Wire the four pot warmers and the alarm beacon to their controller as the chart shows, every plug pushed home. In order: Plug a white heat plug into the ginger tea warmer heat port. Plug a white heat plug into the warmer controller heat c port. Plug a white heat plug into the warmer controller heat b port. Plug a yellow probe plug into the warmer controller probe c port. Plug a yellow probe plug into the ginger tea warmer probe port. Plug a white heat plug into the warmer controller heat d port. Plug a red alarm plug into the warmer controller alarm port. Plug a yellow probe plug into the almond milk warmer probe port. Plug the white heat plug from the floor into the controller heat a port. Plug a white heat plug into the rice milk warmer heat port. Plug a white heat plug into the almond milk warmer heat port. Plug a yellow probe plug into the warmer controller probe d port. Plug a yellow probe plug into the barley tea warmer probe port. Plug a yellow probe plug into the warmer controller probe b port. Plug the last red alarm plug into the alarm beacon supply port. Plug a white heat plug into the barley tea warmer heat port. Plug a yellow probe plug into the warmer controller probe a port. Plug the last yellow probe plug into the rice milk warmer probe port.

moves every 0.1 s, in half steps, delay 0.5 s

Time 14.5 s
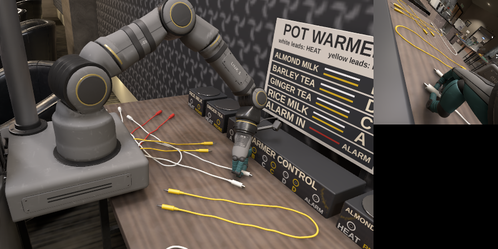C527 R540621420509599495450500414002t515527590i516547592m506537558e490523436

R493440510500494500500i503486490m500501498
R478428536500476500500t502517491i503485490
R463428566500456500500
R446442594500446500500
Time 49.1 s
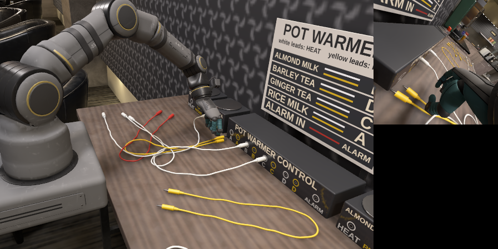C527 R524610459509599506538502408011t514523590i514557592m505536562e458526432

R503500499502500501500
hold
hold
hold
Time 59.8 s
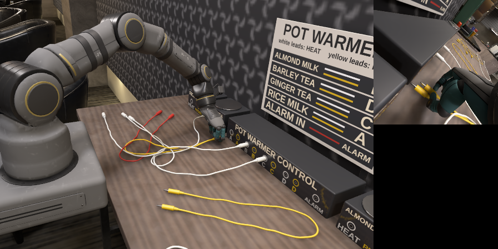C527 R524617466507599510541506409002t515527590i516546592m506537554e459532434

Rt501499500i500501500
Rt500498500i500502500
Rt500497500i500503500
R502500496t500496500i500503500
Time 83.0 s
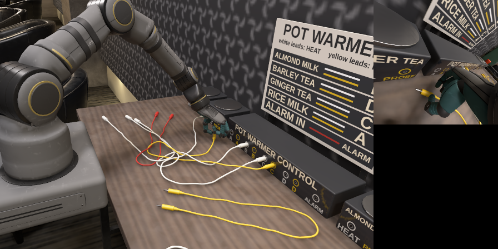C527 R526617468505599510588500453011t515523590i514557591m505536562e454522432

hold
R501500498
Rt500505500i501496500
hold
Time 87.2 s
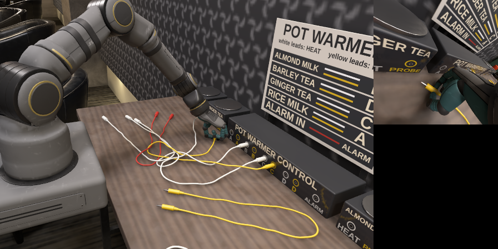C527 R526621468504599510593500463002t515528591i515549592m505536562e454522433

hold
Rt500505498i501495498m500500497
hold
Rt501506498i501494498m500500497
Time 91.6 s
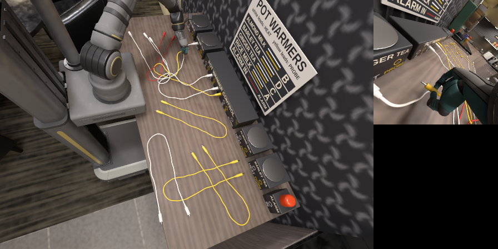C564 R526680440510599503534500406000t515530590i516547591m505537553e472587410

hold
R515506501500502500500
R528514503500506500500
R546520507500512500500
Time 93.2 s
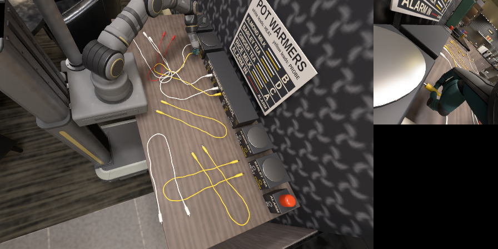C564 R540684444511599502522500402000t515530590i516547591m505537553e482602413

hold
R508498501
R513498505
R519498507
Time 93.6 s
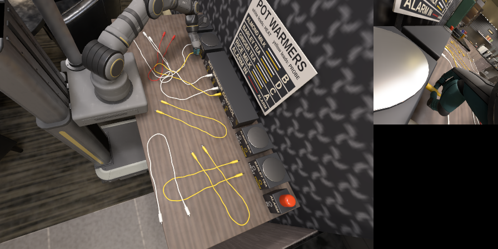C564 R540684444511599502522500402000t515530590i516547591m505537553e482603413

R519498507
R519498507
R519500507
R518500504
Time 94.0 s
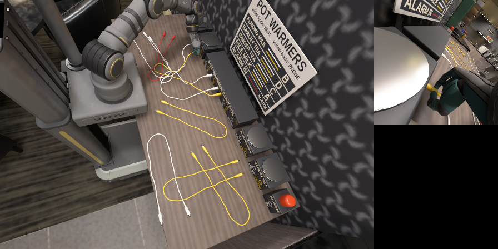C564 R541684445511599502522500402000t515530590i516547591m505537553e482604414

hold
hold
R509500503501498498500
R508500503
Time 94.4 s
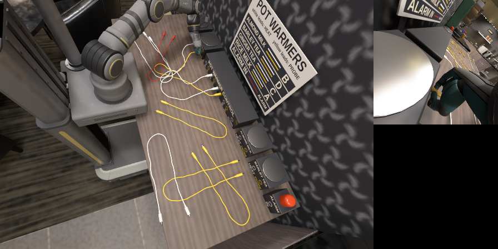C564 R543684445511599502522500402000t514530590i516547592m505537553e484607414

R504500501
R498500499t504511495i503487492
Rt501504499i501495498
Rt499500500i500501500
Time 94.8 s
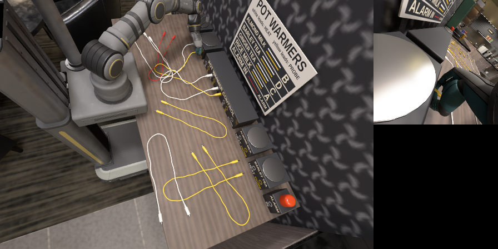C564 R543684446511599502522500402000t513531590i516547592m505537553e484608414

Rt499499500i500501500
R501500498t500498499i500501499
Rt500497500i500501499
Rt500494500i499506499m500500501
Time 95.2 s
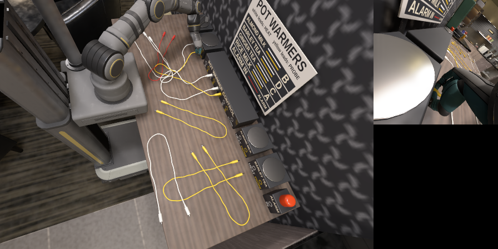C564 R543684445512599503523500403000t514530590i515547592m505537553e483606414

Rt500495501m500499505
Rt501498500m500500505
Rt501500500i500501500m500500505
R501496498m500500505
R499484497
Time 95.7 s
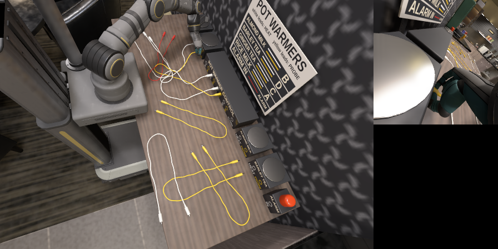C564 R543684446512599503523500403005t513526590i515551591m505537553e483606414

R497470497t500498500i500501500
R491456495m500500501
R484450492499498502500
R475456493499488502500
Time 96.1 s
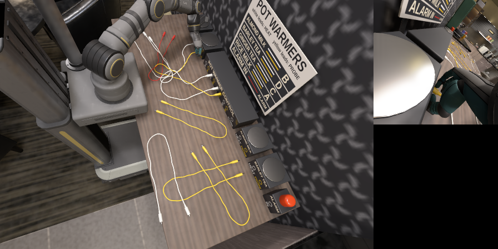C564 R543684446512599503523500403009t514524590i515555591m505537559e483606414

R466466495500474500500
R449476499500456500500
R435478503500442500500
R425482510499432502500
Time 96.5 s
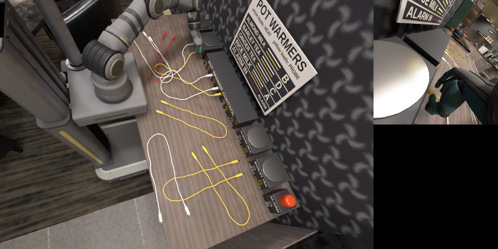C564 R542678445512599503523500403011t514523590i515556591m505536562e481600413

R421484513499430502500
R422488517499430502500
R423492520500430500500
R425496521500430500500
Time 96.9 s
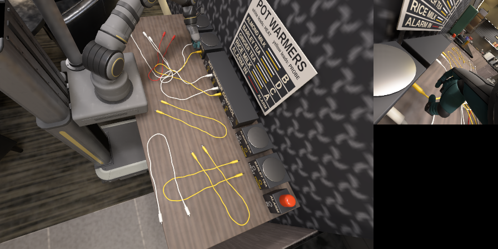C564 R534672445511599505541500409011t514523590i515556591m505536562e473586410

R425500521500430500500
R424502523499432502500
R426504523499432502500
R428506524499430502500
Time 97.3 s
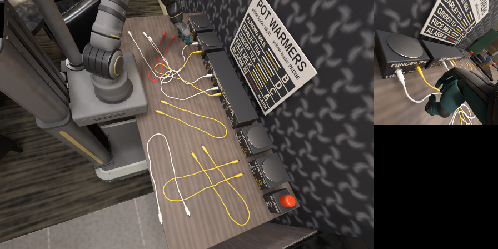C564 R520670448507599509577500436011t514523590i515556591m505536562e462575403

R431510523500430500500
R435514522500430500500
R440516521500430500500
R447522520500432500500e493498495
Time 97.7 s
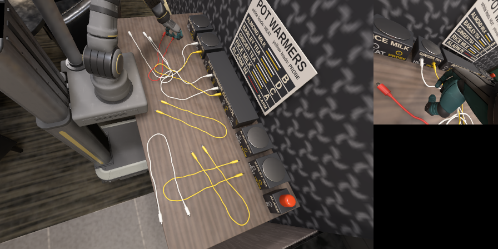C564 R505670452503599511597500476011t514523590i515556591m505536562e456569397

R456526517499438502500
R471528509499452502500
R486522504501468503500
R496514501502482501500
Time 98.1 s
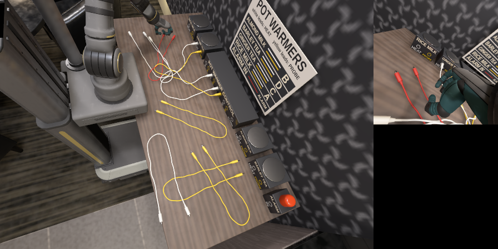C564 R491672458498599510596499527011t514523590i515556591m505536562e452566394

hold
hold
hold
hold
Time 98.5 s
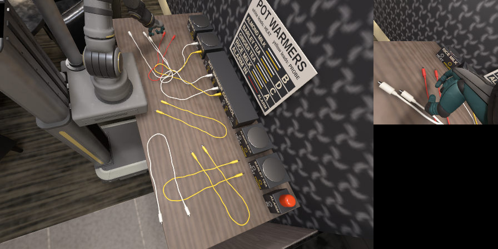C564 R484677460494600508583500555011t514523590i515556591m505536562e452567395

hold
hold
R503498499
hold
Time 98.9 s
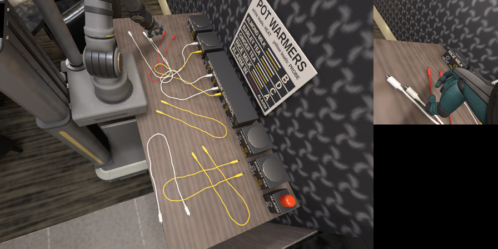C564 R484678460494599509580500560011t514523590i515556591m505536562e452567396

hold
R494490506500502500500
R483482518500504500500
R466486537499506502500
R454498548499506502500
R458510543
R470512526498502499500
R488508511500502500500
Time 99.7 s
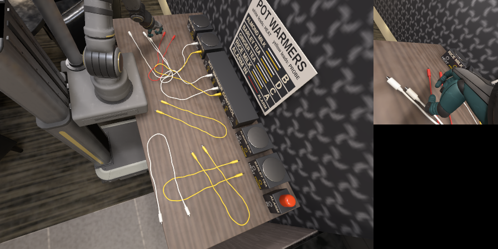C564 R482676462494599509581500559011t514523590i515556591m505536562e451567395

hold
hold
hold
R490512505
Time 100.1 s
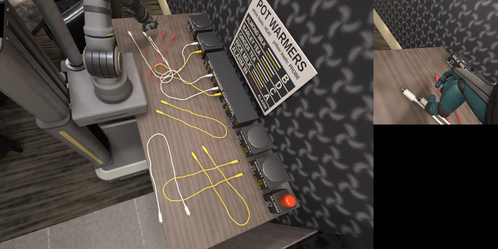C564 R475678469494599508583501556011t514523590i515556591m505536562e449570399

R477524511
R469540515
R473548512501498498500
R483544507
R493534502
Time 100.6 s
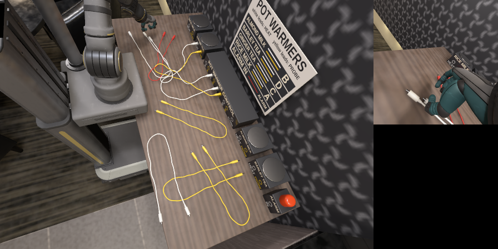C564 R474678470494599508583500556011t514523590i515556591m505536562e449571400

R500522500
R503514499
R503508499
hold
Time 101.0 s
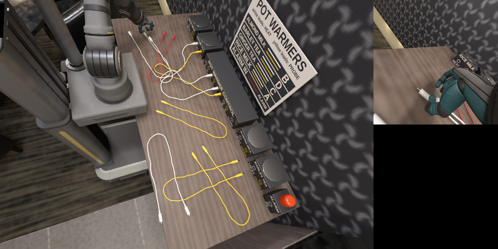C564 R469686472494600508583500556011t514523590i515556591m505536562e445576406

hold
Rt500502500i500498500
Rt500504500i500495500
hold
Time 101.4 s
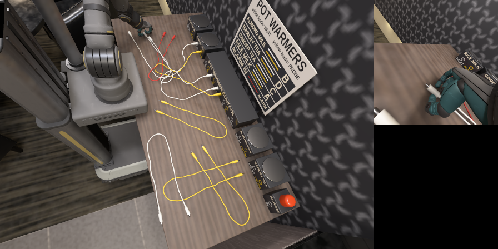C564 R469690473495599508582500557011t514523590i515556591m505536562e444579408

Rt500503500i500495500
Rt500502500i500495500
Rt500502500i500495500
Rt500502500i500497500
Rt500499499i500499499
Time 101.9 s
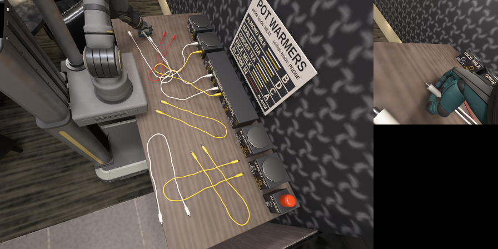C564 R469690473495599508582500557007t514525590i515553591m505536562e444579408

Rt501502498i501497497m500500499
Rt501504498i501495497m500500497
Rt501505498
Rt501505498i501495498m500500497
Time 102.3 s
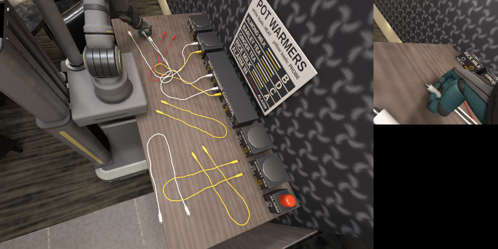C564 R469690473495599508582500557003t514527591i515549592m505536562e444579408

Rt501506498i501495498m500500497
hold
Rt500506498m500500497
Ri501494498
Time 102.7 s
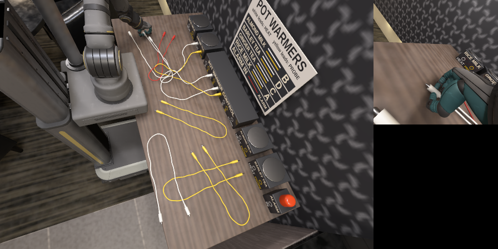C564 R469690473495599508582500557002t515527590i516548591m505536559e444579408

R501498498t500507497i501493497m500500498
R501490498t502512494i502488493m500501498
R501480496t502516491i503485490
R506460494500502500500
R511444487500506500500t502516492i503485490
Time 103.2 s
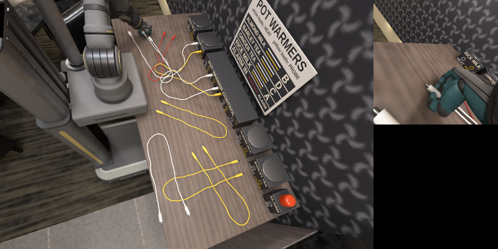C564 R469690473495599508582500557002t515528590i516548591m505537556e444579408

R526438467499526502500m500500499
R541442442499548502500
R559454421500562500500
R567464409500564500500
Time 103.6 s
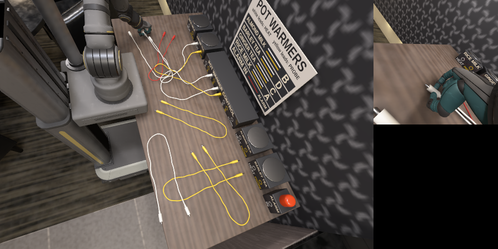C564 R469687472495599509583500556001t514529589i516547591m505537554e445576406

R575474399500562500500
R580480392498558499500
R583484389498556499500
R584488387498554499500
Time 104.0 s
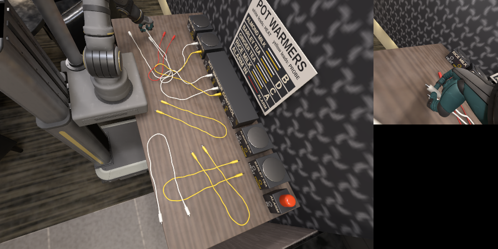C564 R474677465496599510592500539001t514529590i515547591m505537553e448569398

R586490386500552500500
R587494384498550499500
R587496384498548499500
R585498383498546499500
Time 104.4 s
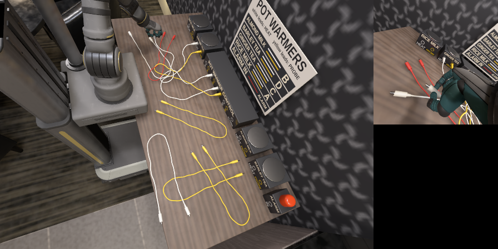C564 R489672444500599511600500497001t514529590i515547592m505537553e451564390

R587498384500544500500
R587500382500544500500
R587502382500542500500
R587504384498542499500
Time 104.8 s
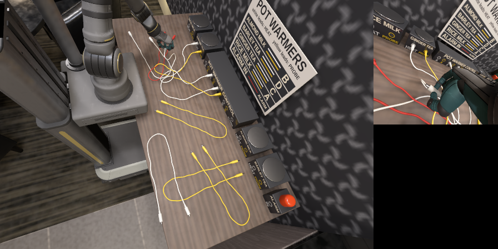C564 R505671423504599510594500465001t514529590i515547592m505537553e455561384

R587506384498542499500
R587510384498542499500
R587512384500542500500
R587516384501542498500
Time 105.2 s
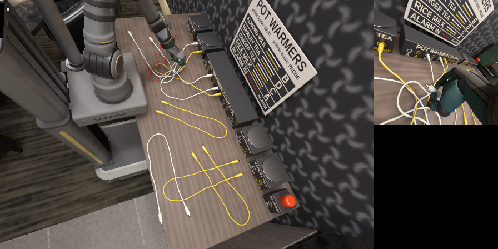C564 R520671404506599509582501443001t514529590i515547592m505537553e461561381

R582522391499544497500
R572526402498542499500
R551528431498534499500
R531524460501526498500
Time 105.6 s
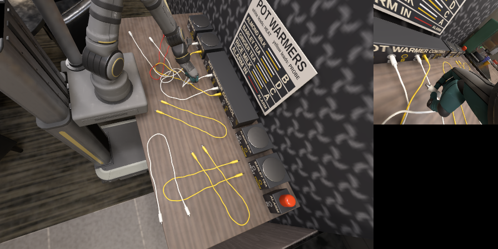C564 R536672383507599507564501423001t514529590i515547592m505537553e470564384

R512516483501514498500
hold
hold
hold
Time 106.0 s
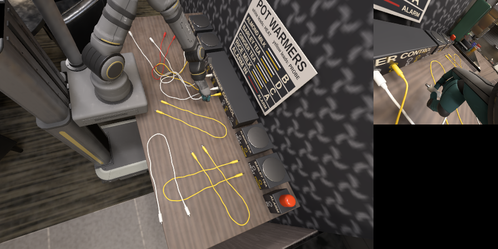C564 R551677362509600504539500408001t514529590i515547592m505537553e483571385

hold
hold
hold
hold
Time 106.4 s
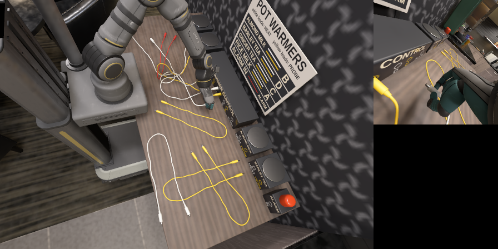C564 R553679360510599504533500405001t514529590i515547592m505537553e486573386

hold
R512504502
R525508507500502500500
R538514511500504500500
R545516516499504502500
R550516515499506502500
R551514518500506500500
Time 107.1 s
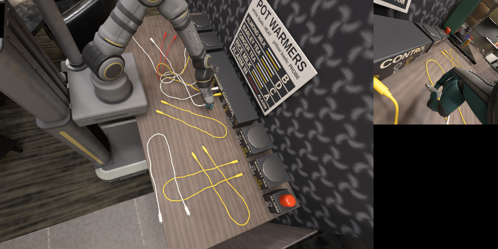C564 R554680360510599504533500406001t514529590i515547592m505537553e486574386

R546510514500506500500
R538506511
R527502507
R519500507
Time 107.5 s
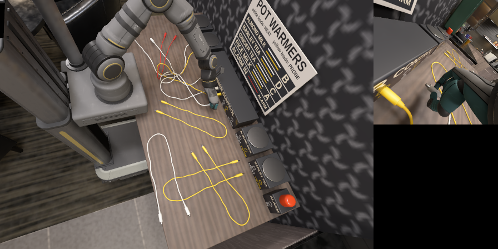C564 R561682363509600503530500405001t514529590i515547592m505537553e492579387

R513498505
R509498503
hold
R506500502
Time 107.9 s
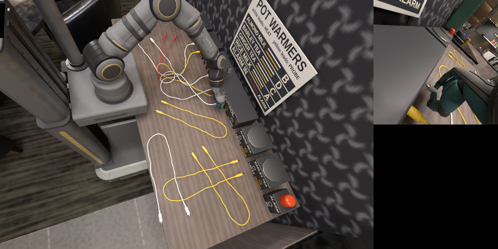C564 R568684365509600502527500404001t514529590i515547592m505537553e496584387

hold
hold
hold
R508500503t504515493i504484489
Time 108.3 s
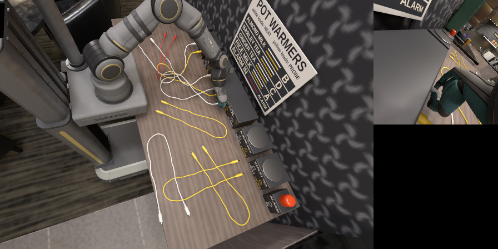C564 R570684366509600503527500404001t514529590i515547592m505537553e497585387

R513500506
R516500508
R518500510
R518498510
R518498510
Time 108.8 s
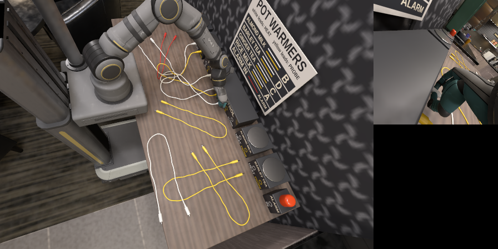C564 R570684366509600502527500404001t513529590i515547592m505537553e497585387

hold
R510500508
hold
hold
